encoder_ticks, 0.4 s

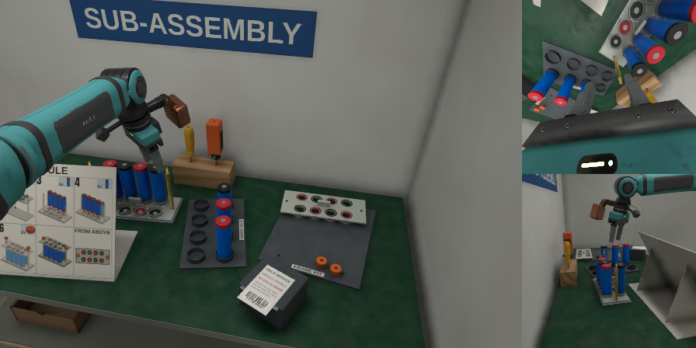R joints -7 -2 98 -7 75 40, 671 50 1008, 18 -9 -98, 52 85 1, 54. Camera -72 -461 1587, 78 23 -58, 30 -95 2
1968,2023,3159,1972,2902,2500,54

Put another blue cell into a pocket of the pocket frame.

2109,2026,3150,2013,2933,2341,54
